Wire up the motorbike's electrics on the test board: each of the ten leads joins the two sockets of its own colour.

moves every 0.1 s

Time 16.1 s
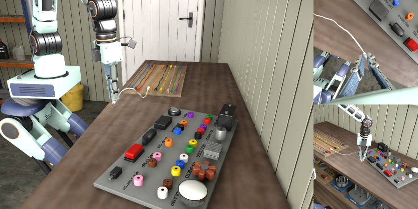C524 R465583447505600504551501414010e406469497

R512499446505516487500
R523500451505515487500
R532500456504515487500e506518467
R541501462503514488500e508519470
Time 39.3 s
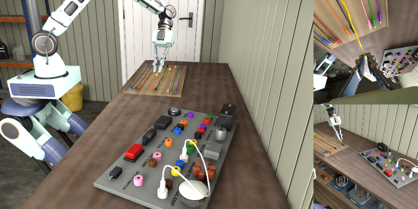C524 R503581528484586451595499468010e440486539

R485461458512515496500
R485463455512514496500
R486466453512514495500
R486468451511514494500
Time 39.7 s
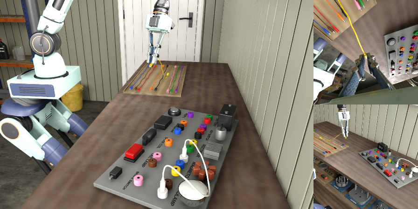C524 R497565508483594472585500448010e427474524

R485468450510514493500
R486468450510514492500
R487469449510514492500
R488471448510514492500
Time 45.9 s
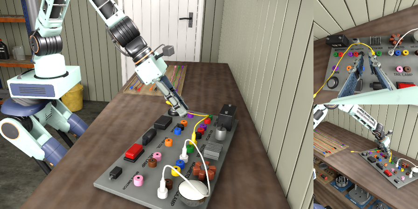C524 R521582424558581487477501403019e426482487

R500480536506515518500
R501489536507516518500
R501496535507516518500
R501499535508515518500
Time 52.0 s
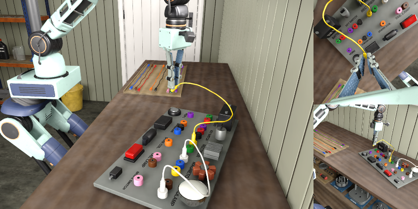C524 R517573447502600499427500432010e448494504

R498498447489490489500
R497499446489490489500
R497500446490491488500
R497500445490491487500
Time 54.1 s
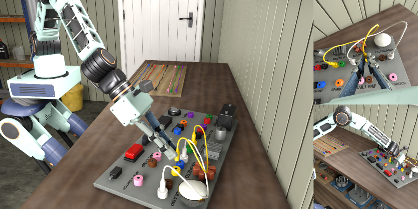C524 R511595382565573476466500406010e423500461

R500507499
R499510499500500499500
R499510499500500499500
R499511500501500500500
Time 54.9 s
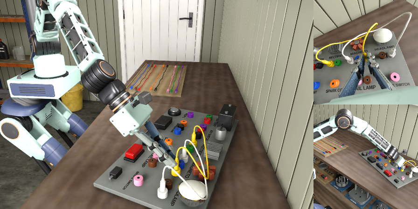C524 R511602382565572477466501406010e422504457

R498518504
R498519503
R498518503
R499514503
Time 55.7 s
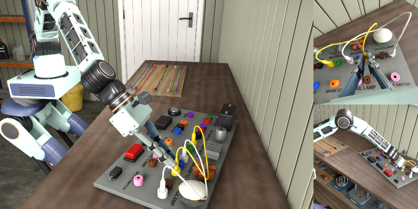C524 R511602382565572477465501406010e421504457

hold
hold
R500497500500500499510
R500497500500500499505
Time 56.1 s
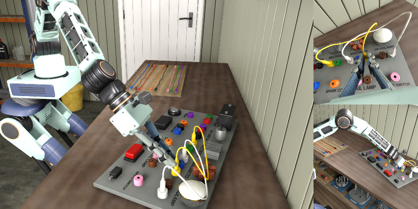C524 R511602382565572477465501406010e422504457

hold
hold
R498499500
R496494501
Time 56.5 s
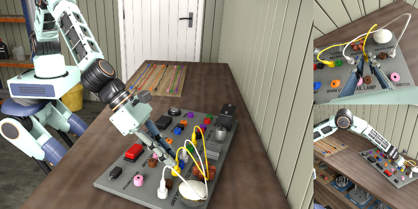C524 R511601382566572477465501406016e421503457

R493485503
R489477506500499501500
R488469511500496504500
R490464518502490509500
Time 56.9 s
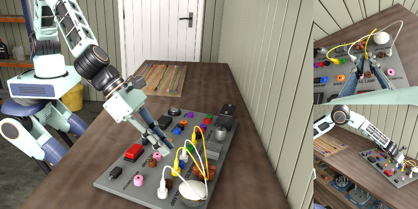C524 R507592384565573478468500405016e419496462

R493464524503486513500
R494468529503483515500
R494477536503483516500
R493487543502484516500
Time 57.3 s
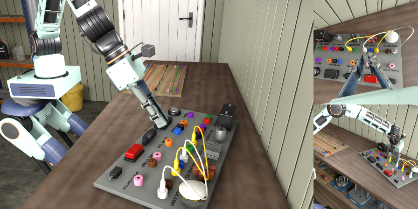C524 R504579394554584492487500401016e423490471

R493495550501484515500
R492500554500485514500e508486528
R492503555500486513500e507486529
R493504556499486513500
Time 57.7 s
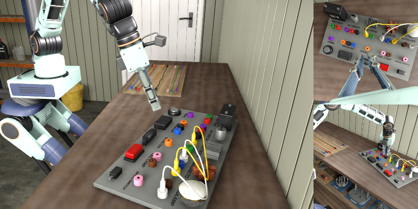C524 R501577416535594503509499400016e425484482

R493504555498486513500
R493504555498486513500
R493504556497486513500
R492504556497486512500
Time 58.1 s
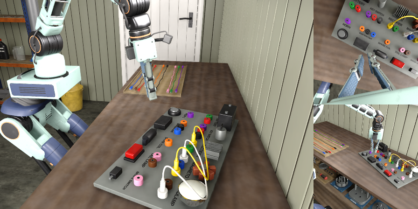C524 R497579443514599504532499405016e426478495

R493503556496486512500
R493504556495486512500
R493504557495486512500
R492504556495487511500
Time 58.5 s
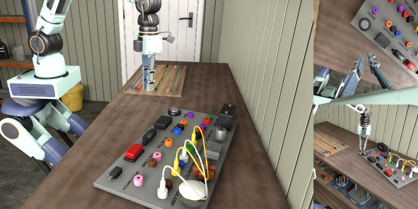C524 R494580468497600497551500414016e426475507

R493504555494487510500
R493504556493486510500
R493504557492486510500
R492505557492486510500
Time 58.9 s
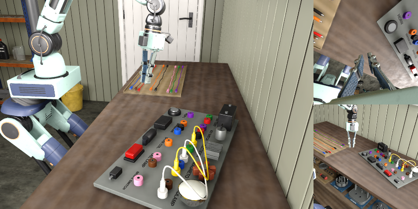C524 R491582492484597484568499426016e426474519

R492505556492487509500
R492505557491487509500
R492505557491487508500
R492507556490486507500
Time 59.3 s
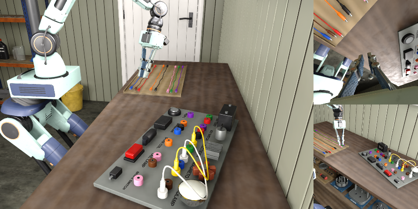C524 R488584517476591467581500441016e429476531

R493510555489485507500e511515538
R493515552488485507500e513520541
R493520547488485507500e514524541
R494524542487484506500
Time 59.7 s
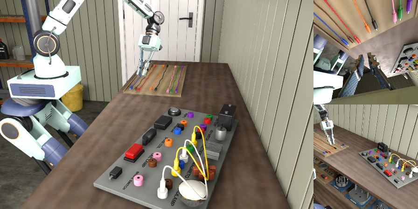C524 R484590540478581446592500461016e434484549

R495524534488485504500
R496522526490488503500
R497517517493491502500
R498512511496494501500
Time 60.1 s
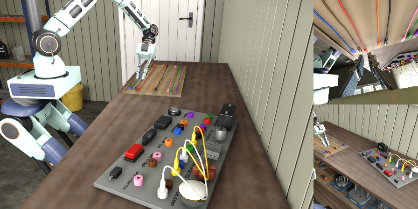C524 R483600552485570430598500479016e437495563

R499506505498497500500
hold
hold
hold
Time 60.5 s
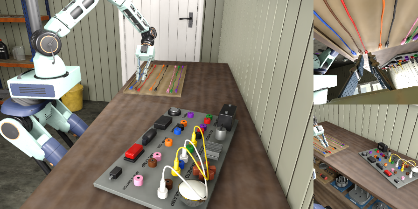C524 R483601554487568428598499482016e437496565

hold
R500503497500500501500
R501506494
R502510492500499501500
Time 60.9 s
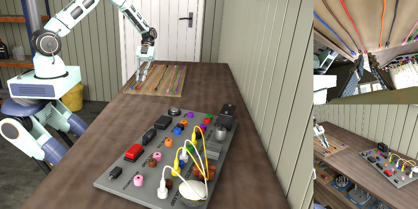C524 R483602552487568428598500482016e438497565

R503512492
R502512495
R501510498
R502506500
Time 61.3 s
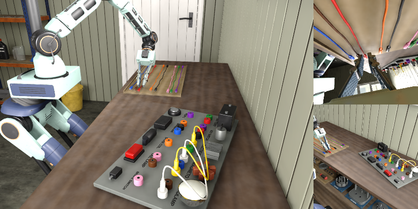C524 R483607550487568428598501483016e440499565

R505502500
R508500499
R510499498
R508495498
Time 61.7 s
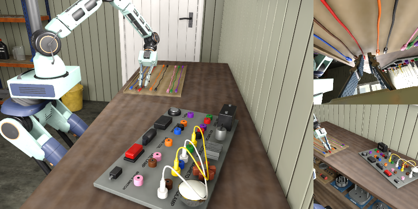C524 R487608550487568428598501483016e441501565

R503491500
R497487507
R493487513
R493489513
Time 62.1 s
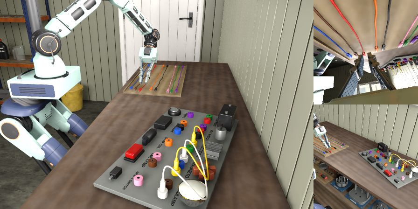C524 R486603552487569428598501483016e439498564

R495493508
hold
hold
R500500500
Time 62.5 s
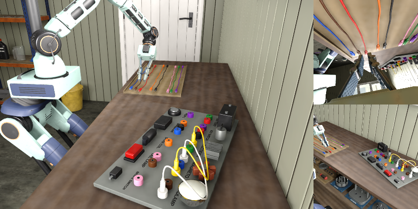C524 R485601554487568428598501483016e438498565

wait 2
R500501496500501500500
R499502491500503500500
R498503484500505499500
R496505479500507499500
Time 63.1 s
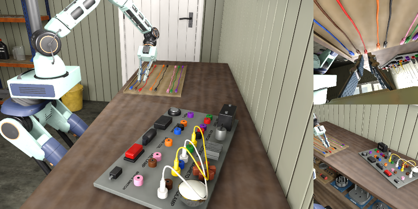C524 R484602551484568429598500479016e439497563

R496508479500507500500
R497509483500505500500
R498510491500503500500
R499510496
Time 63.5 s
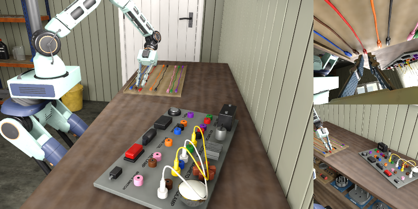C524 R483605544479569430596500471016e441498561

R501509499
R500507500
R500504501
hold
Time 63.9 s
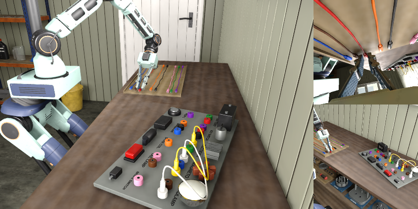C524 R483609543479568430596500471016e442500561

hold
hold
R500500500500500500484
hold
hold
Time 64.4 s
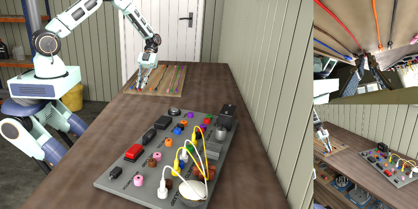C524 R483609543479568430596500471011e442500562

hold
hold
hold
R500497499
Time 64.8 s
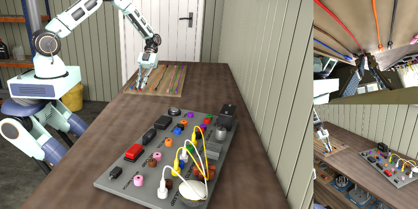C524 R483609543479568430596500471010e442500562

R500492498501500499500
R499482496503500499500
R497472492506501498500
R495463485508503497500
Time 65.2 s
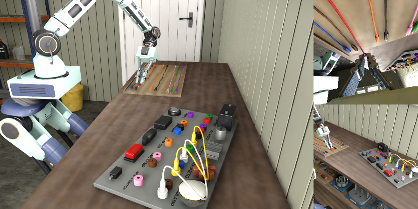C524 R482599541480573435595499470010e438492557

R493456477510506497500
R490455469512509496500
R488454461512511495500
R487458455512512495500
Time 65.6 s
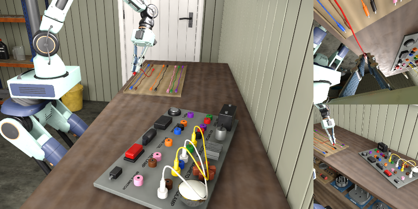C524 R478580526479585452590499457010e424475539

R487465451513512495500
R486471446513512494500
R486476443512512492500
R487480441511512492500
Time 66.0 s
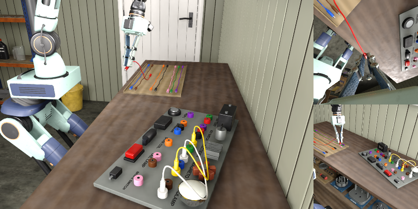C524 R471567502482595474581500442010e406466525

R488482442510512492500
R493483441510513490500
R500484442511513489500
R509488444511513488500
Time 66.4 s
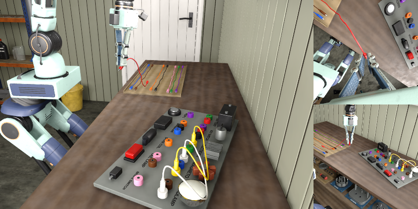C524 R469560476493600494568500427010e398464518

R520494448510514488500
R530498453509514487500
R539503460508513487500
R545507468506512487500
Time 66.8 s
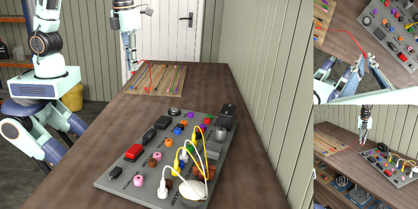C524 R483560457512599508552500415010e410468509

R550509474506511488500
R553511477506511488500
R553512478505511487500e528518481
R552511479504511487500
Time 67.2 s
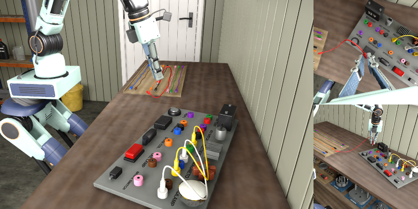C524 R505564446530594513538500407010e424476499

R552511480504511487500
R551513480504511487500
R552514481503511486500
R547520484502511486500
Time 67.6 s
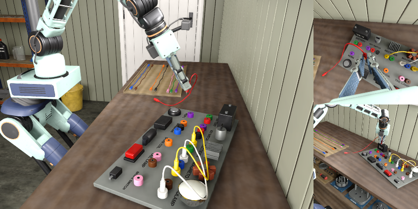C524 R527570436549586511523500403010e433485490

R537531488502512485500
R524539493502511486500
R511542497501510488500
R504537501501507492500e499506489
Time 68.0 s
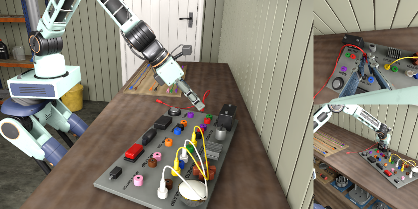C524 R536586432566575504508499400010e435491484

R501528503501504496500
R501520504500502498500
R500513503
R500507502
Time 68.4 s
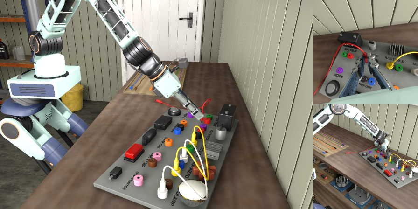C524 R536594433568573503505499400010e435493480

hold
R500501501
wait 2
R500504500502500500500
R500508499503500500500
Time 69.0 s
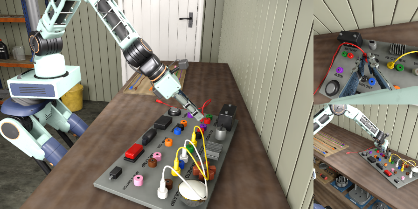C524 R536595433568573504505500400010e436494480

R500511498503500500500
R500512499503500500500
R499513500
R499513500501500501500
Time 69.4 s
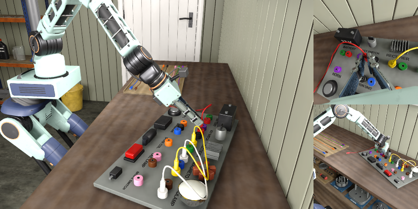C524 R536600433568573507505504400010e437497477

R498513501500500502500
R497518502500500504500
R497519503501500504500
R496521503
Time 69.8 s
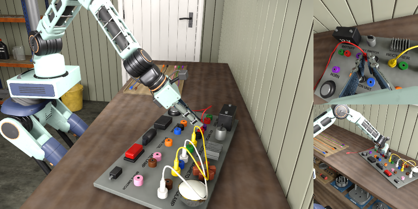C524 R536602433568573506504504400011e438498476

R497518503501499504500
R497517503
R497513502501499504500
R498508502501499502500
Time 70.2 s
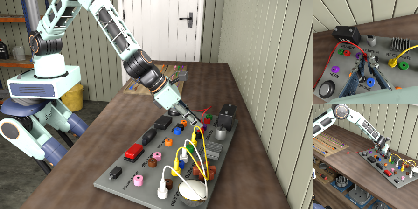C524 R536602433568573506505504400010e437499476

R499502501501500501500
R500498501501500500500
R500497501
hold
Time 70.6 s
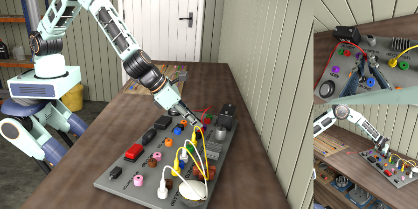C524 R536602432568573506505504400010e437498476

hold
R500497501500500499510
R500497501500500499508
hold
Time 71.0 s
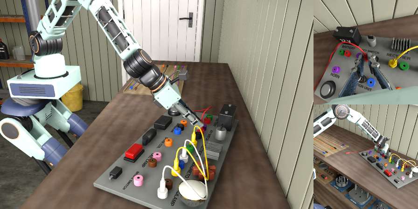C524 R536601433569572506505504400019e437498476

hold
R498499499
R496494500499500500500
R492485501498502501500
